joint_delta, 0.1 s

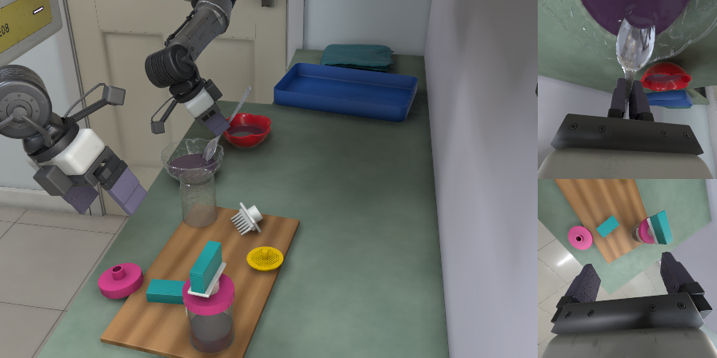R joints -3 68 8 131 71 -79 145, 407 -385 247, 42 21 -88, 87 -37 33, 94. L joints 68 29 -102 122 36 -101 126, 423 116 110, 47 27 -84, -50 87 0, 10. Torso joints 391. Base. Camera 745 -1005 690, -16 84 -53, 98 18 -1

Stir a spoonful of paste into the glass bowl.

L500500500500500500500490 B500500500
